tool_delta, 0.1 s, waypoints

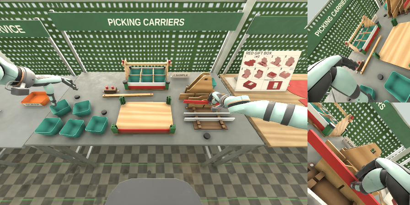R 337 476 423, 0 96 28, 0 -28 96, 2, tips 14 33 104, 18 47 105, 4 47 105. L -360 305 307, 0 100 -1, -34 -1 -94, 81, tips 13 10 103, 18 -89 104, 3 -90 105. Base. Head 0 42. Camera 578, 0 75 66, 100 0 0

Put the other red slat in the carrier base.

R510508479501500500498t501510497i500493497m500497499 L499500500499501499500 B500500500
